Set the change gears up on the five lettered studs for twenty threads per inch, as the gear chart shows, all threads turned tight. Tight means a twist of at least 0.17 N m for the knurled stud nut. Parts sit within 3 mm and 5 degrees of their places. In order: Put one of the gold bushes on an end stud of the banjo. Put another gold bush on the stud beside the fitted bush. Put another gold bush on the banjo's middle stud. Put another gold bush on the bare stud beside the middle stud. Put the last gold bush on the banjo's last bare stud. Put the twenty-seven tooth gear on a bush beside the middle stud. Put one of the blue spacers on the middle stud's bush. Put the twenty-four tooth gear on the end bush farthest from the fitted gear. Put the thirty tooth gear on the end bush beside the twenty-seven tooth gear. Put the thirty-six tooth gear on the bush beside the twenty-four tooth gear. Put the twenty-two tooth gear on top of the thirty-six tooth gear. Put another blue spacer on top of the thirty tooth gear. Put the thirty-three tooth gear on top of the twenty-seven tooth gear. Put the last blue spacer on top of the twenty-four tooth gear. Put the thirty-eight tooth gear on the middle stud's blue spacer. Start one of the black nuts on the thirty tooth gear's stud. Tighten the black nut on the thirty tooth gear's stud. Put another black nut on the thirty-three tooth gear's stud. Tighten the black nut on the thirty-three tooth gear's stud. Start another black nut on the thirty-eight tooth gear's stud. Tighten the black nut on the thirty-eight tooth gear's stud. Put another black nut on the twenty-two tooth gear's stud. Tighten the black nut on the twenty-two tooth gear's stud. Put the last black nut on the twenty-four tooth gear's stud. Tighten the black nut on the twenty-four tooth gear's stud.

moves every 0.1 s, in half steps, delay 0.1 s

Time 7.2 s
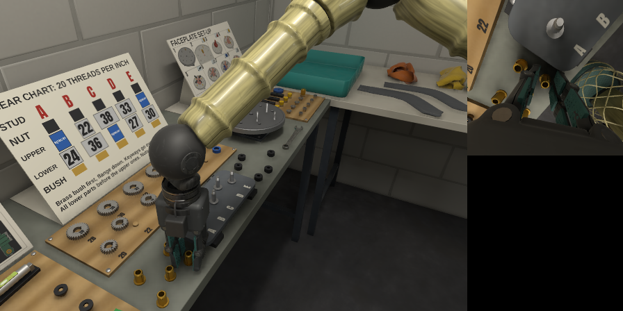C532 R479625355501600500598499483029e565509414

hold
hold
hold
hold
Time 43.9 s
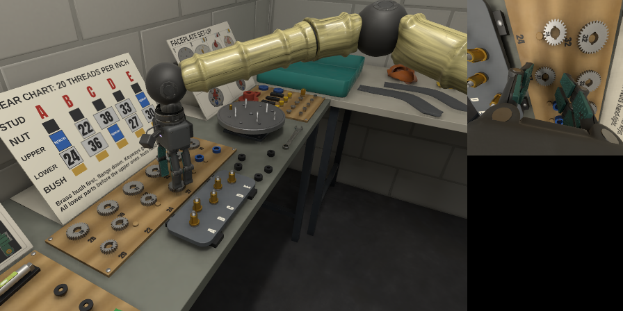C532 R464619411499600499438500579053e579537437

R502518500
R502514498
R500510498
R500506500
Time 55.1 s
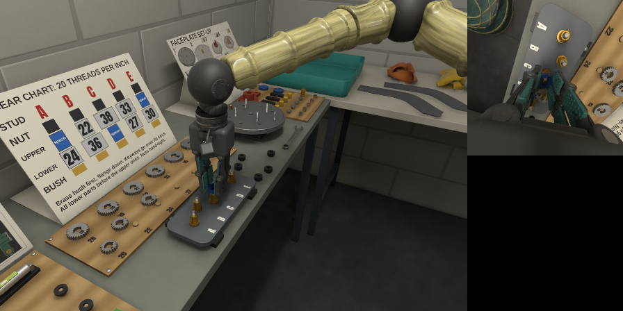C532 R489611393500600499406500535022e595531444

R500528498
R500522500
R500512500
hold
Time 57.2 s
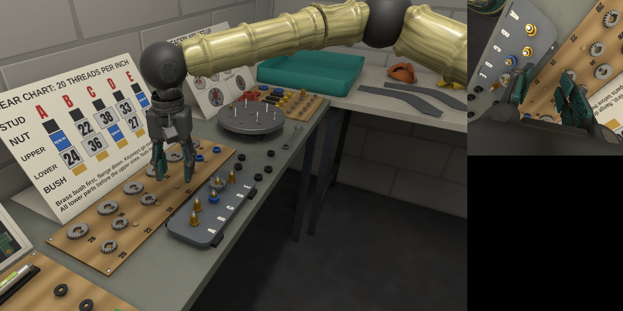C532 R465604395500600499400500505049e580532436

R424538509500458502500e438536461
R446548506502464502500e457536472
R470550503502472502500e475532485
R488540501502482502500e490524496
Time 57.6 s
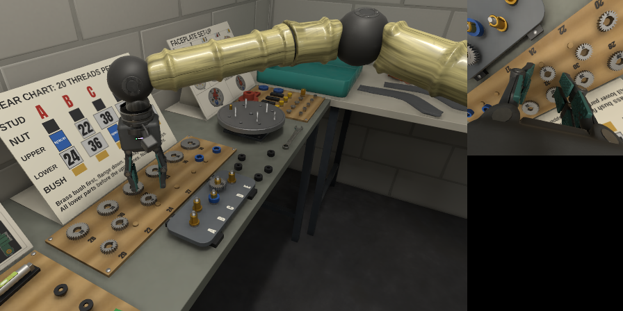C532 R450613397501600499403500476049e566539427

R498526500502492502500
R500514498
hold
hold
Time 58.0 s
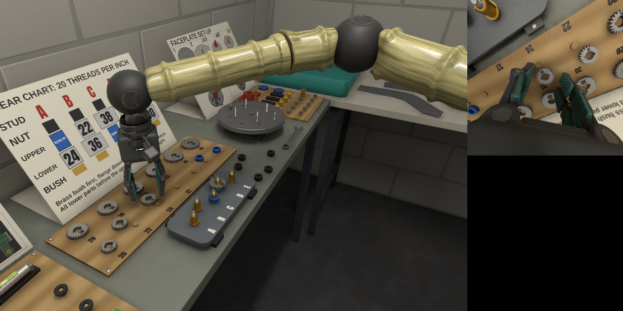C532 R449618397500600500405500470049e565543427

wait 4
R500508502
R500516502
R500520502
R500520500500498500500
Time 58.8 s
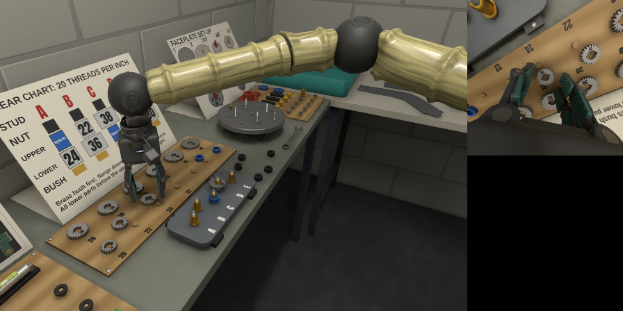C532 R449620397500600500404500470049e565544427

R500516498
R500510498
R500504500
hold
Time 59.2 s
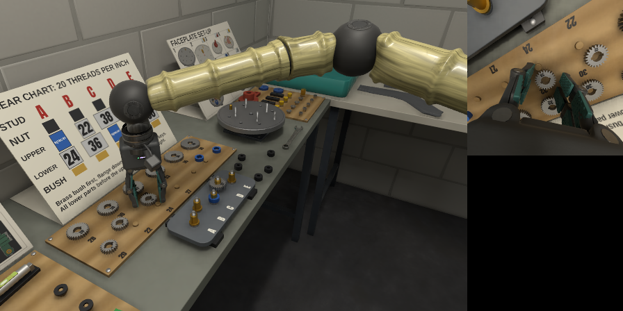C532 R449623398500600500405500470049e564545427

R500500500500500500460
R500500498500500500460
R500500498500500500460
R500500500500500500464
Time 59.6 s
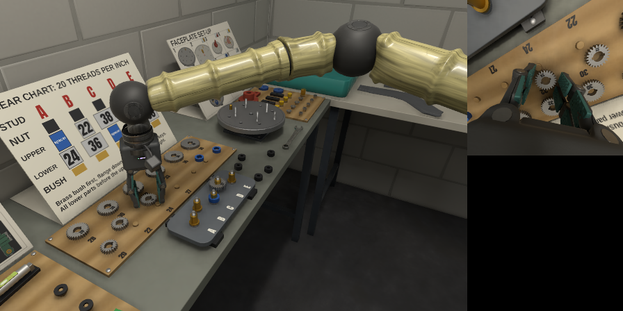C532 R449623398500600500405500470036e564545427

hold
hold
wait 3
R500480498e506494502
R502458496e506484502
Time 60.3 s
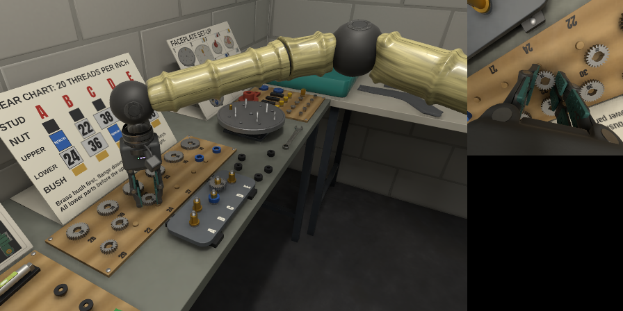C532 R449623398500600499405500470032e564545427

R510436492500498500500e510470504
R521426483e520460509
R539430470e527458515
R558448457e537462522
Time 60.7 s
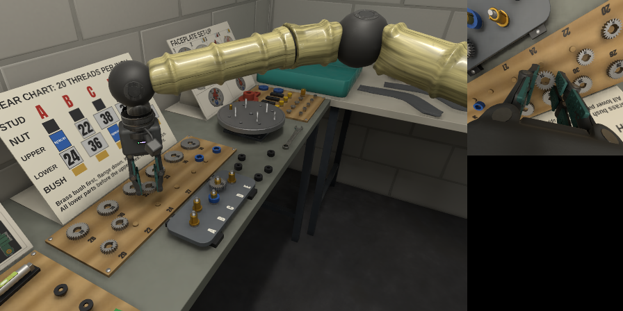C532 R452611396499600500405499469032e567539428

R568468449e541468524
R573486443e539480524
R573500445e535488522
R566508449e527494517
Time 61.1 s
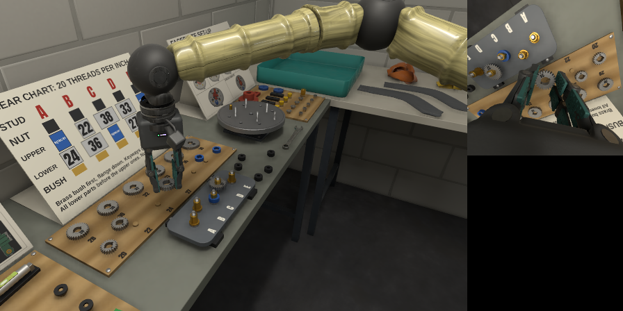C532 R468603383499600500405499469032e578531434

R554516458e523498515
R539522470e514506511
R523524483
R508522492
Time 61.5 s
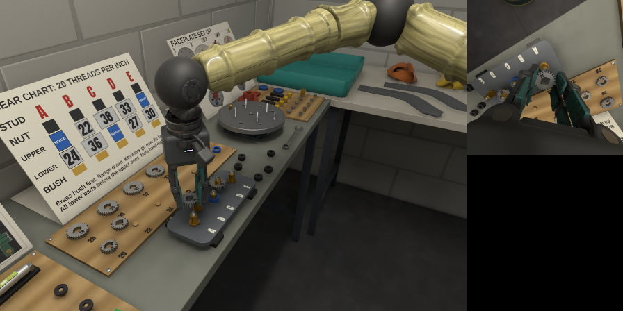C532 R478606376499600500405499469032e581531437

hold
R500504498
hold
hold
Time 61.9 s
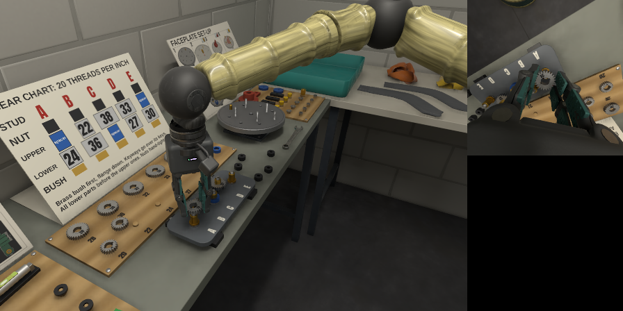C532 R480609375500600499405500469032e581532437

hold
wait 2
R500502500500496500500
R500508500500494500500
R498518500500496500500
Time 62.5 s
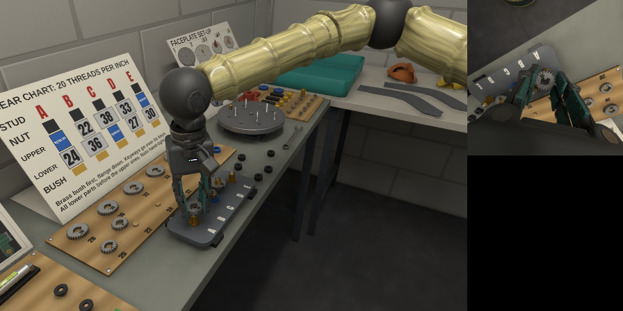C532 R480610375500600499406500467032e581533437

R498526498
R500528498e496520502
R502526500
R500518502
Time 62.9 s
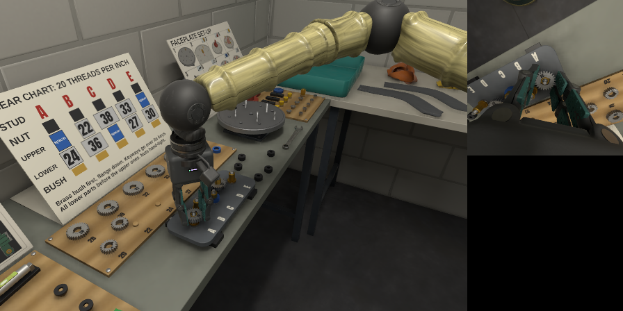C532 R479616375500600499406500466032e580536437

R500512500
hold
hold
hold
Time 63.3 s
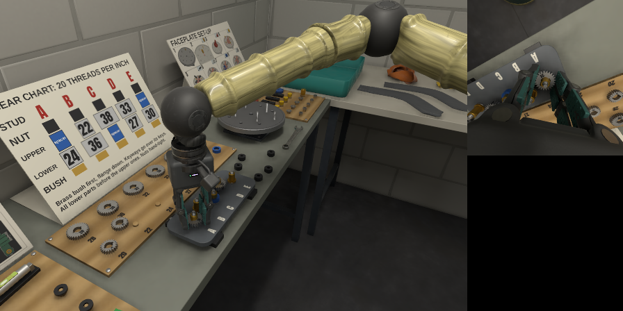C532 R479618375500600499406500466032e580537437

R500500498500500500510
R500500498500500500508
hold
hold
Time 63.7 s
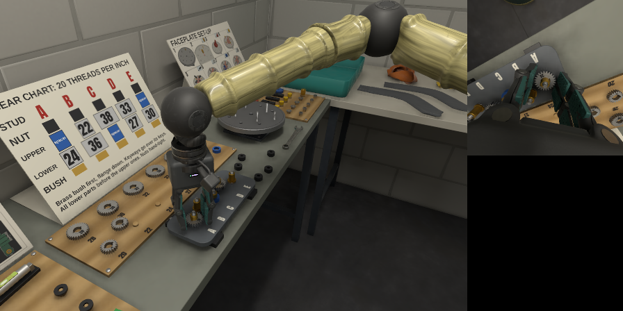C532 R479618375500600499406499466041e580537437

R500488500
R500466500500498500500
R486450503500502500500e498478494
R459442512500510500500e483478483
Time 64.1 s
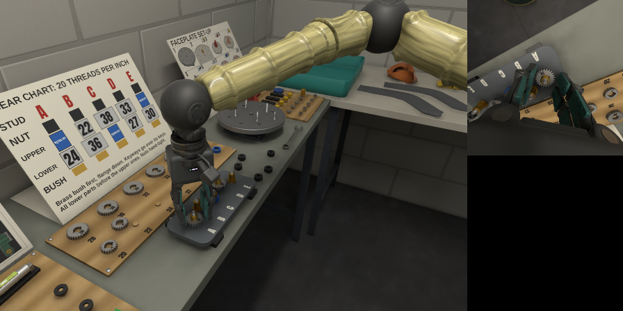C532 R479613375500600499406499466041e580535437

R433452519500524500517e465484472
R415468524500538500500e452492464
R405484526500550500500e440502455
R401496528502562500500e438504449
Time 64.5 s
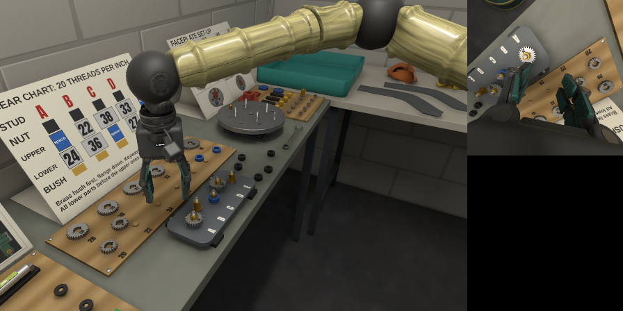C532 R460603380500600499400500493058e570532429

R403504528502566500500e436508445
R403508528502568502500e433514441
R405518528502568502500e435524439
R411532524502566502500e433530435
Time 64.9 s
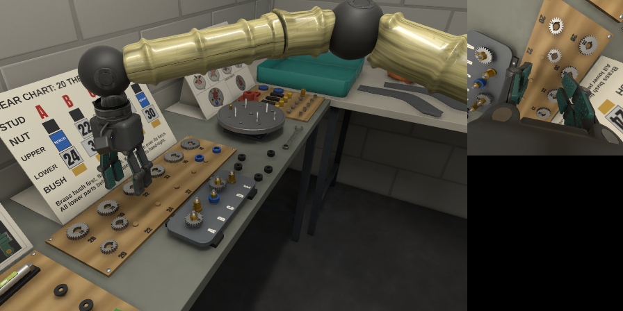C532 R442604386501600499407501537058e559534419

R429544519502556502500e446534446
R455550512502544502500e466534464
R476546509502532502500e483530481
R490538504502518502500
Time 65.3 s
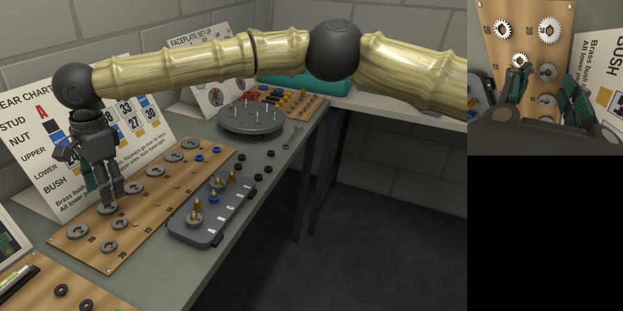C532 R428615390501600498430502572058e546543406

R498522502502508502500
R502510500
hold
hold
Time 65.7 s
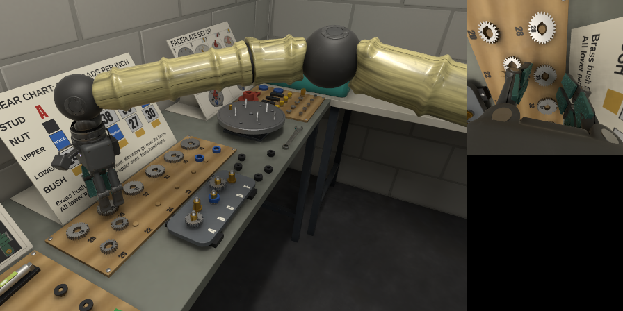C532 R428618390500600499433501574058e546544406

hold
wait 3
R500508498
R498516498500498500500
R498520498
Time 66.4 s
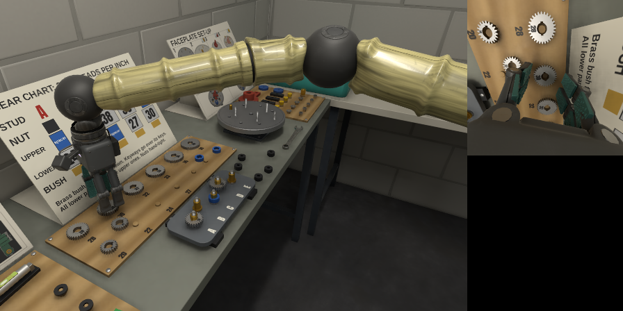C532 R427619390500600499433500574058e546545406

R500518500
R502512500
R500508500
R500504500
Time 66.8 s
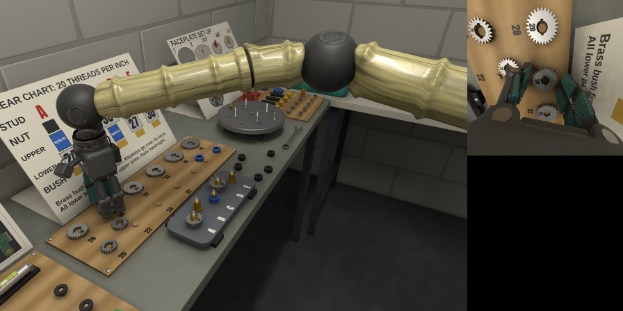C532 R427623390500600499432501573058e545547406

R500502500
hold
R500500500500500500460
R500500498500500500460
R500498498500500500460
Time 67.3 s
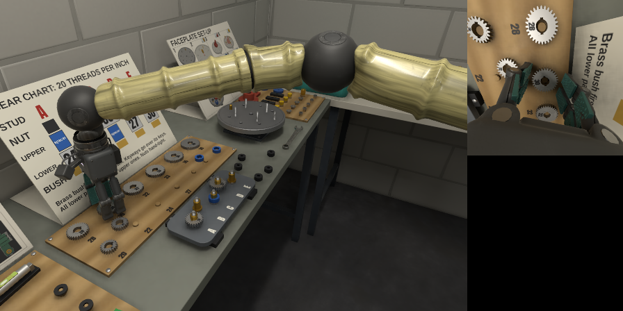C532 R427624390500600499432501573058e545547406

R500498500
hold
R500500500500500500460
R500500500500500500460
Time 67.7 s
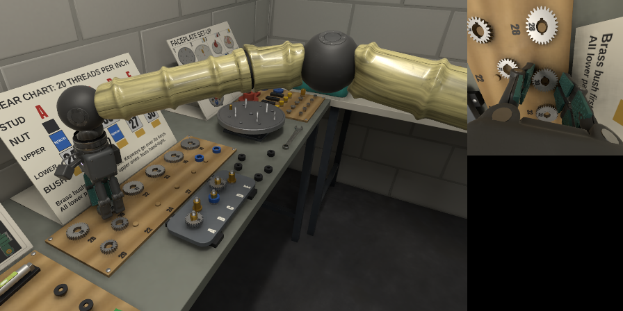C532 R427623390500600499432501573041e545547406

hold
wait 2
R502480500
R506458500
R520436505e521464521
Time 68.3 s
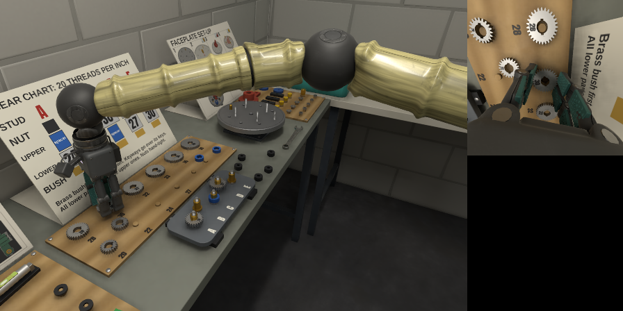C532 R428619390499600499432500573041e546544406

R540428512e536456538
R559432521e556452555
R577446524500502500500e571458567
R589462528500504498500
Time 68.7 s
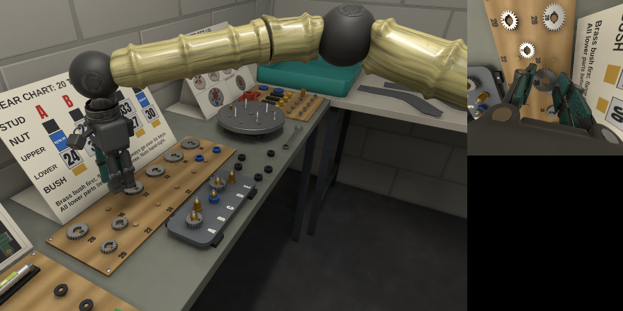C532 R440605394498600500433499574041e558534418

R593476530498504498500
R595486528498504498500e583478564
R597492530e585486562
R597496530498504498500e584488556
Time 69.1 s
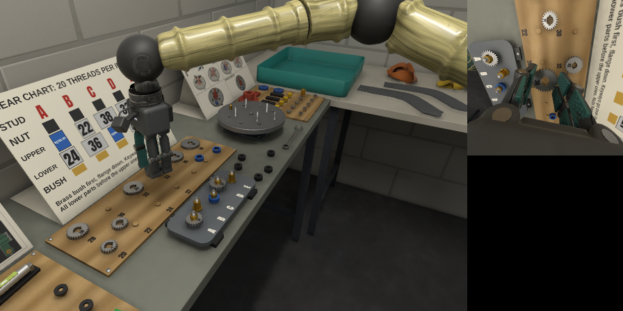C532 R458602399498600500435499576041e572528429

R597498530e586488552
R597500530500504498500e586492548
R597500530e588494544
R593504528498502498500e582498538
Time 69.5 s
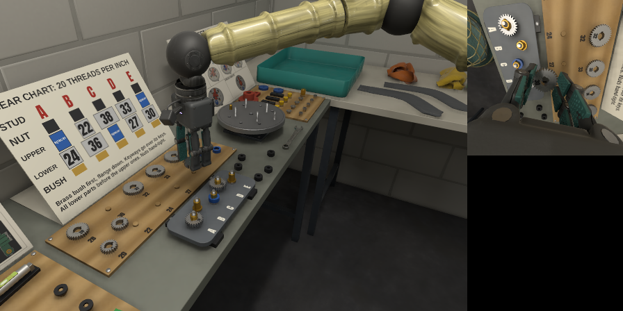C532 R480602406498600500437499577041e591526441

R585510526498502498500e579502534
R569520521e559508525
R549528514500502498500e543512518
R528530507
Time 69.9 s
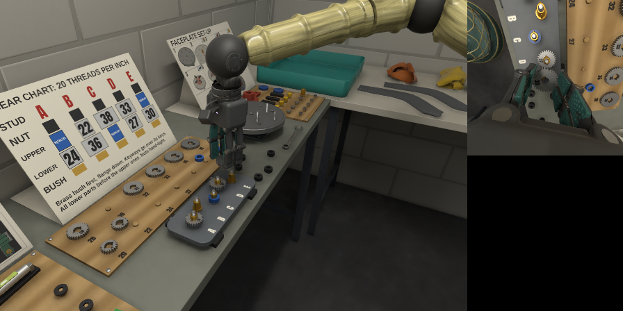C532 R498606412499600499438500578041e610527449

R510524502
R502512500
hold
hold
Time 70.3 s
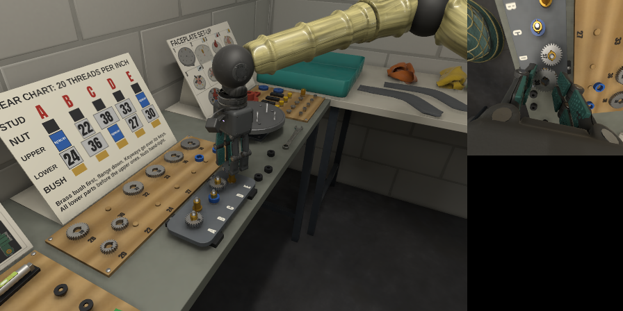C532 R499609413499600499438500579041e611528450

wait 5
R500504498
R498510498
R498518498
R500524498
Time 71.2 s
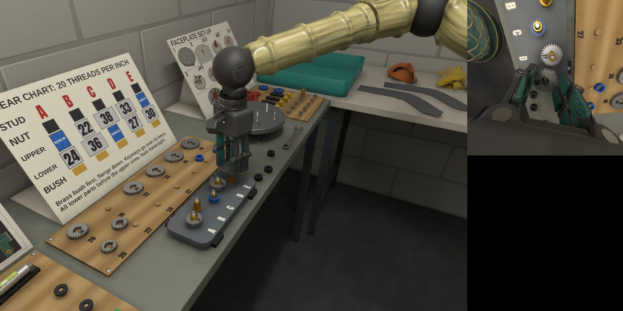C532 R499611412499600499438500578041e611529450

R502526500e498516504
R500526500e498518504
R500522500
R500512498
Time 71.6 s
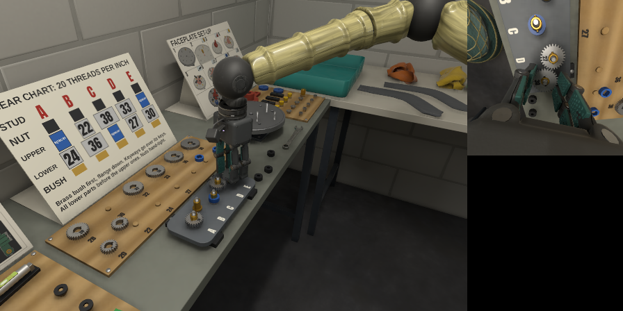C532 R499616412499600499438500578041e610531450

R500502498
hold
hold
R500500500500502500510
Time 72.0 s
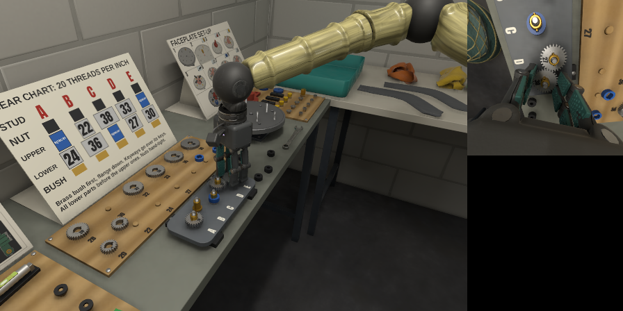C532 R499618412499600499438500578041e610532450

R500500500500502500508
R500500500500500500500
hold
R500488498
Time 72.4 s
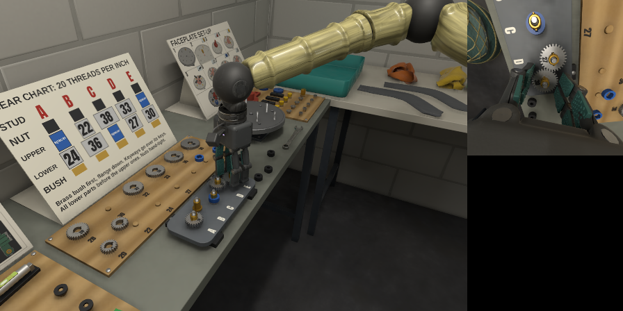C532 R499618412499600499438500579049e610532450

R500468498500498500500
R488450509e500482496
R469442527500496500500e486484491
R448450546500494500518e474490489
